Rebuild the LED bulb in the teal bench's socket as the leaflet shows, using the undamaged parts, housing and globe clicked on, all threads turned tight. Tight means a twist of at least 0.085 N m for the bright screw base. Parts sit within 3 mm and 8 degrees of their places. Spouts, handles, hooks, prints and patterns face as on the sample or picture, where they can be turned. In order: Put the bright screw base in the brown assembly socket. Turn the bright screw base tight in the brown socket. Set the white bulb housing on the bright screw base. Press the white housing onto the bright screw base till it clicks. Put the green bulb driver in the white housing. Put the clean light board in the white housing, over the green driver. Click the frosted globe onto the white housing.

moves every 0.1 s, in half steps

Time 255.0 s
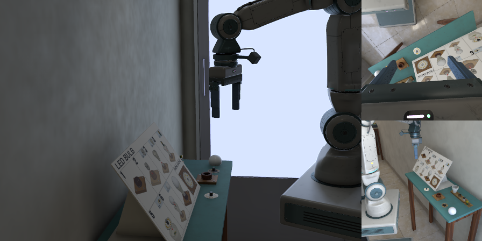C513 R528561532499600499445499416110e613484552

R500500500500500500460
R495504513500492500460
R487512534500480500460
R475524557500468500463
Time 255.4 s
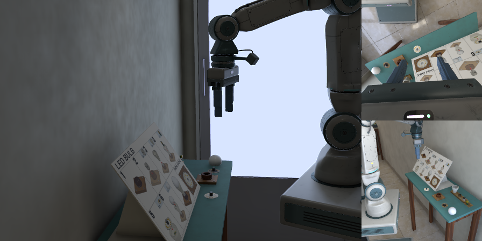C513 R526563536499600499454499411050e612484552

R464532576500456500500
R460538590500446500500
R457538595500444500500
R459540596500444500500
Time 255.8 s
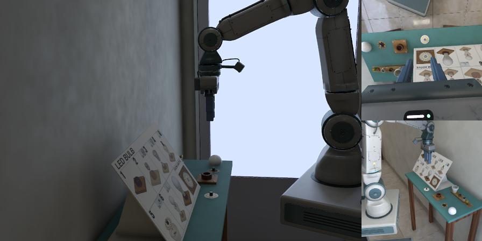C513 R518571555500600499490499400037e604485556

R458542593500442500500
R459544591500442500500
R458546593500442500500
R458546593500444500500
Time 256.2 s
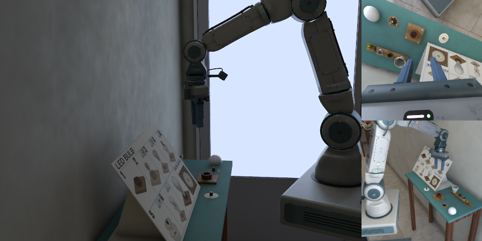C513 R509580575501600499532499405037e591488564

R459548591502444501500
R460550590502442501500
R461552588500442500500
R461556588500444500500
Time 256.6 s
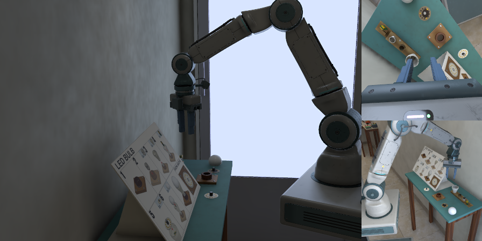C513 R500591595501600499568499426037e579495575

R462560586499444502500
R463564582501442503500
R466568577501444503500
R469568563500448500500
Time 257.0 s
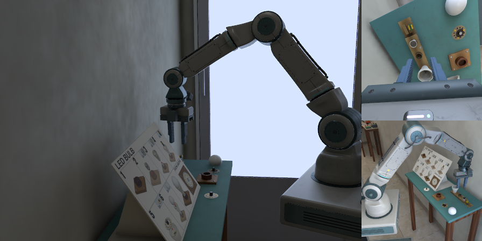C513 R492605612500600499592500460037e569505589

R478568547500456500500
R487556529502466501500
R494540515501476503500
R497524505501486503500
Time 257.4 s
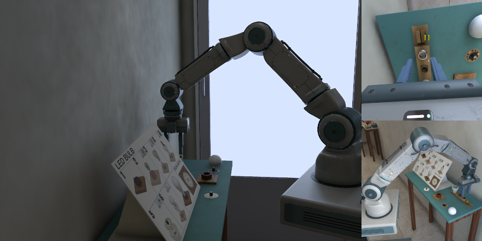C513 R490616617500600500598500482037e564513596

R499512502500494500500
hold
R501498498
hold
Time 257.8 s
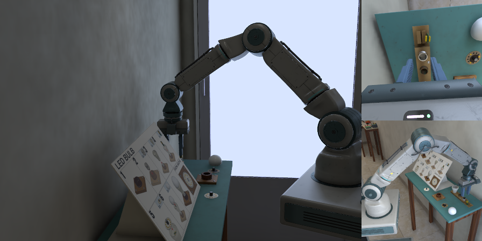C513 R490617617500600500599500483037e563514597

R503510499
R504530500
R504540500
R503538499
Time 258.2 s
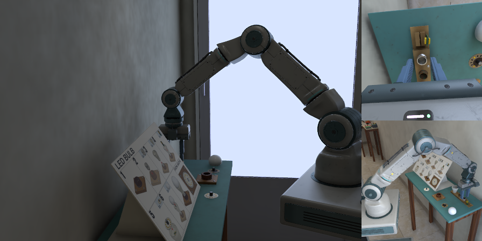C513 R490623617500600500599500483037e562516598

R501524498
hold
hold
R502500501500500500475
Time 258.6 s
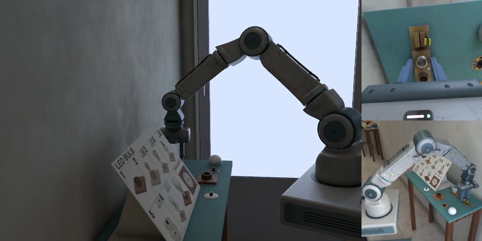C513 R490625617500600500599500483032e561517598

hold
hold
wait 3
R500482500
R501464498500496500500
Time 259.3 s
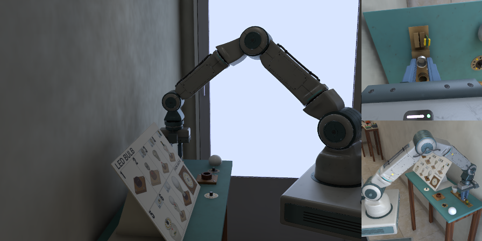C513 R491624617500600500599500483021e562516598

R509454487500480500500
R523456469500460500500
R539464448500440500500
R552470432500428500500
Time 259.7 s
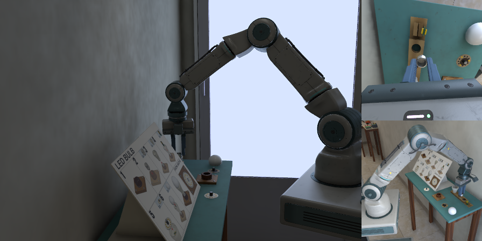C513 R495615611500600500599500510021e568509595

R557480422498422499500
R559486418498422499500
R558494420499424497500
R556500423500426500500
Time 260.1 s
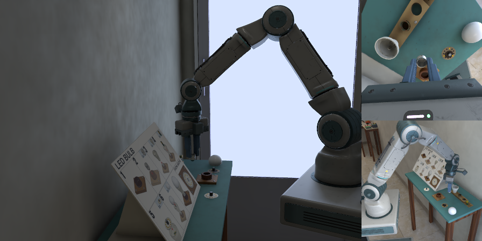C513 R507612594500600500578500562021e578501591

R550508436498436499500
R540512449498446499500
R525518466498462499500
R513518480500474500500
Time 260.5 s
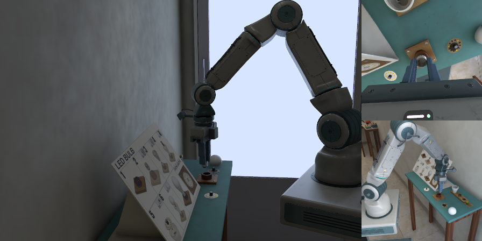C513 R516614583500600500547500588021e582498588

R506512492
R501504498500496500500
hold
hold
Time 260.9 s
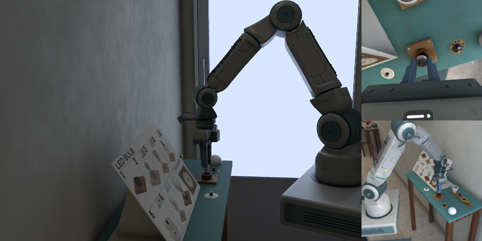C513 R516616582500600500542500591021e582498589

R502510501
R504520502
R504524502
R502520501
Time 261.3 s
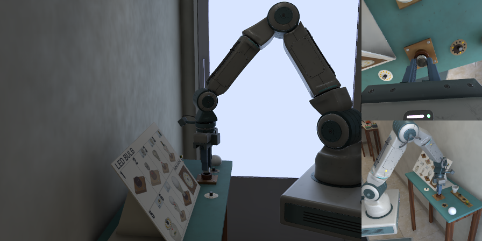C513 R517619582500600500542500591021e580499590

R501512498
hold
hold
R500504500498528499500
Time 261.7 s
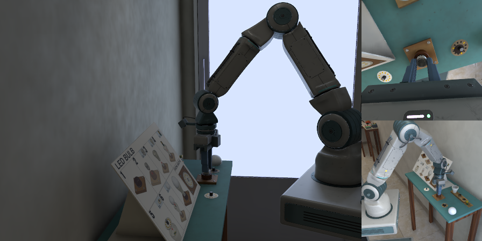C513 R517620582500600500542500591021e580500590

R500502500500558500500
R500502500500586500500
R498500499500604500500
R498500499500612500500
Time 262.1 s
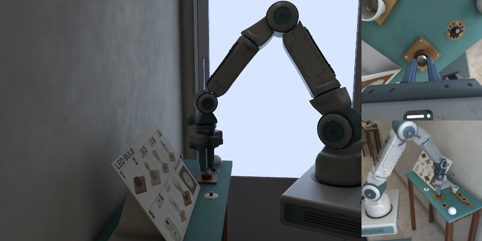C513 R517620582500600500584500554021e579498585

R498500499502614501500
R498500499502614501500
R498500499500614500500
R498500499500614500500
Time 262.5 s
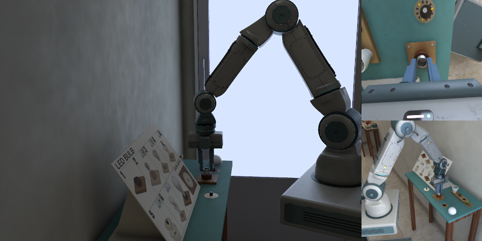C513 R517620582501600500596499473021e577497578

R497500501502614501500
R497500501502614501500
R497500501502614501500
R499500502502614501500
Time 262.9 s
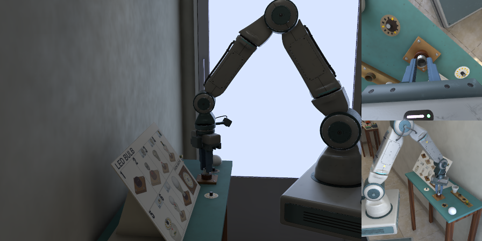C513 R517620582500600499544499410021e575496572

R499500502502614501500
R500500500502614501500
R500500500503612499500
R500500500503612499500
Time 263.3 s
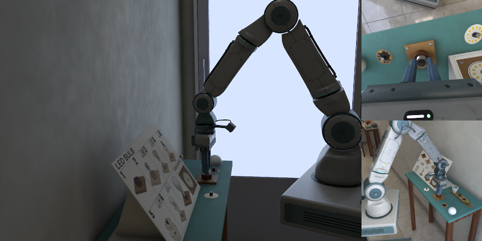C513 R517621582500600499463499407021e574496567

R500500500503614499500
R500500500501614498500
R500500500501614498500
R500500500501614498500
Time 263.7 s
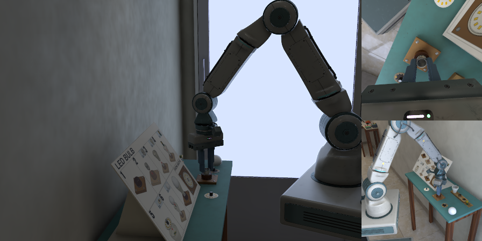C513 R517621582500600499406500465021e572496561

R501500498501614498500
R501500498501614498500
R501500498501614498500
R501500498501614498500
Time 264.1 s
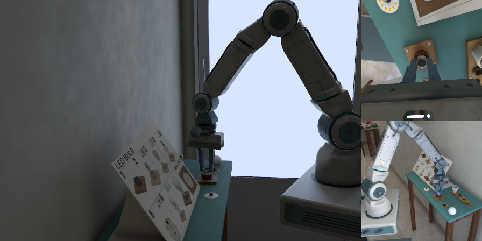C513 R517621582499600500412499547021e571497555

R501500498499612497500
R499500497498612499500
R499500497498610499500e486510461
R499500497498588499500
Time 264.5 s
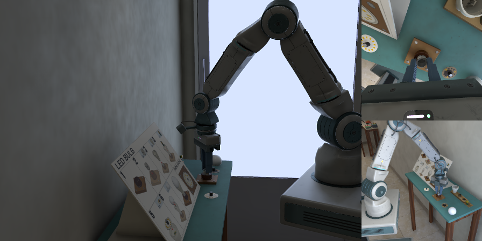C513 R517621582500600500474500597021e568499547

R499500497498558499510
R499500497498530499500
hold
hold
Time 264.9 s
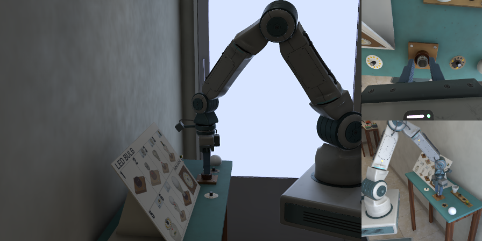C513 R517621582500600500502500600031e567500544

R502500501500492500500
R500500500500454500500
R500500500500410500500
R499498502499390502500
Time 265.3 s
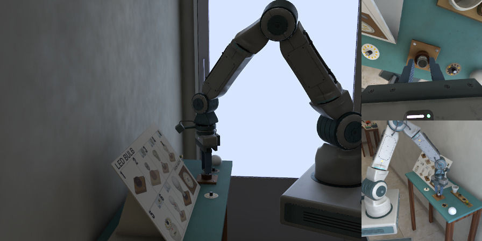C513 R517621582500600500469500595031e568499547

R500498500499386502500
R500500500500386500500
R500500500500386500500
R500500500498386499500
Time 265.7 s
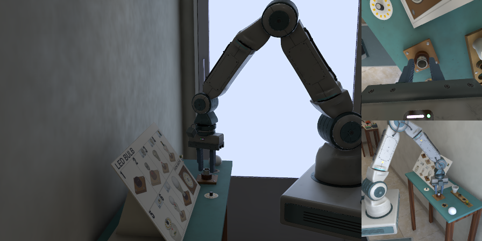C513 R517621582500600500409500541031e570497554

R500498500498386499500
R500500500500386500500
R500500500499386502500
R502500501500386500500
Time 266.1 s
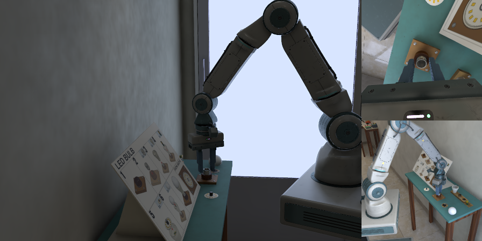C513 R517621582500600500409500459031e572496561

R499500502500388500500
R500500500498388499500
R500500500498386499500
R500500500500386500500
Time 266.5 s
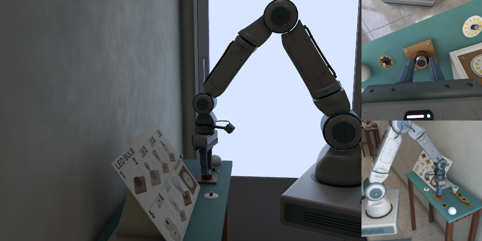C513 R517621582500600500469500405031e574496567

R500500500500386500500
R502500501498386499500
R502500501498386499500
R500500500500386500500
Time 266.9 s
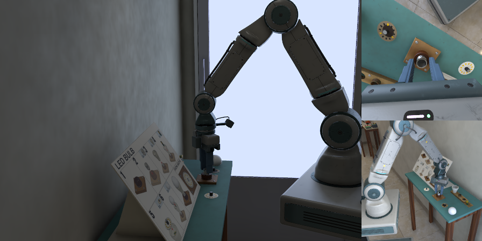C513 R517621582500600500550500413031e575496573

R500500500500386500500
R500500500500388500500
R499500502498388499500
R500500500498386499500
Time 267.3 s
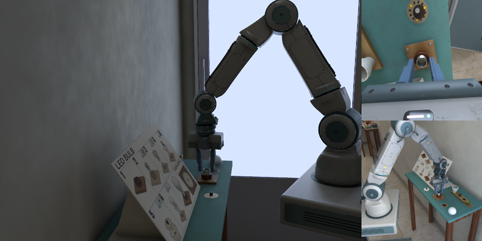C513 R517621582500600500598500479031e577497579

R500500500500386500500
R502500501500386500500
R500500500498386499500
R500500500498386499500
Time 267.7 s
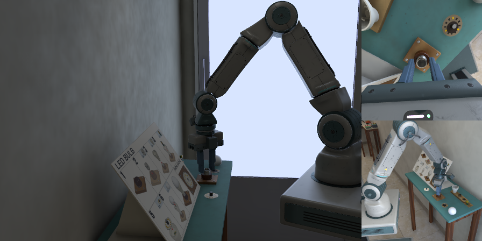C513 R517621582500600500581500559031e578499586

R500500500498394499500
R500500500500434500500
R499500502500476500500
hold
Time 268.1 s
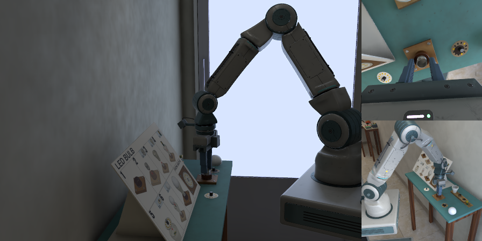C513 R517620582500600500542500591031e579500591

hold
R500502500500528500480
R501500498500558500500
R501500498502586501500
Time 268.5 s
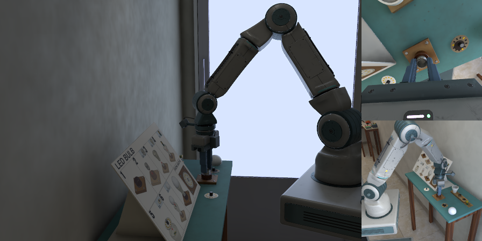C513 R517621582500600500559500581021e579500589

R501500498501604503500
R501500498499612502500
R501500498500614500500
R501500498500614500500
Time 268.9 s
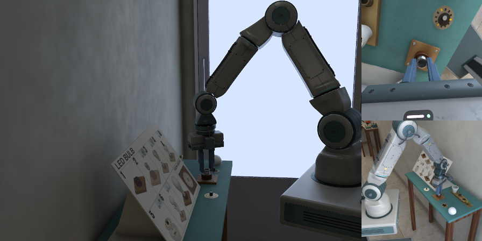C513 R517621582500600500599500514021e577498582

R499500497502614501500
R498500499502614501500
R498500499502614501500
R498500499501614503500
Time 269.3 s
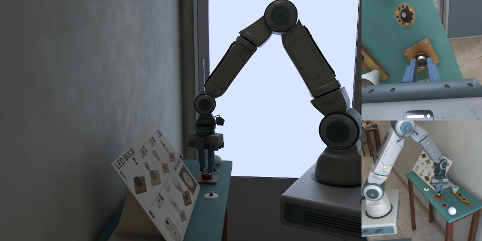C513 R517621582501600500577499436021e576497576

R498500499502614501500
R498500499502614501500
R498500499502614501500
R498500499502614501500
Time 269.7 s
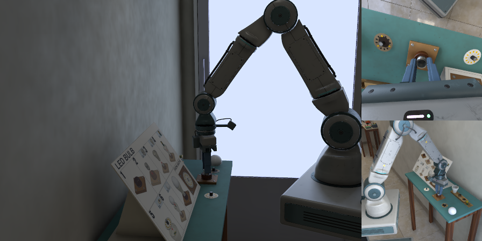C513 R517621582500600499504499400021e574496570

R498500499502612501500
R498500499503612499500
R498500499503614499500
R498500499503614499500
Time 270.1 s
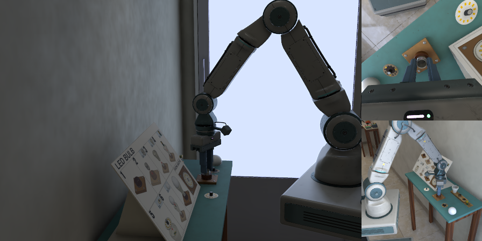C513 R517621582500600499429499430021e573496564

R498500499503614499500
R498500499501614498500e489504460
R500500500501614498500
R500500500501614498500
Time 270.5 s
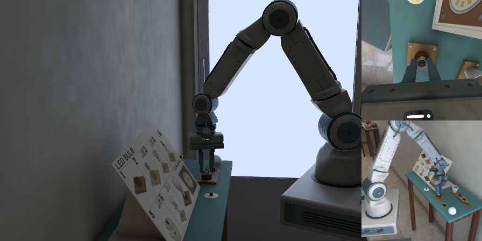C513 R517621582500600500400500506021e571497557

R500500500501614498500
R500500500501614498500
R500500500501614498500
R501500498499614497500
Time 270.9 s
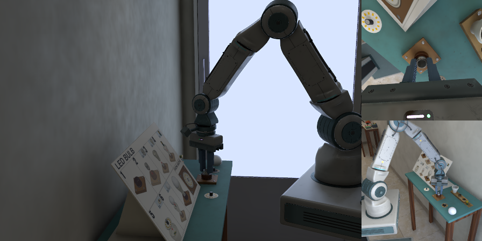C513 R517621582499600501438499578021e569498550

R501500498498610499500
R501498498498586499500
R501498498498558499510
R501498498498530499500
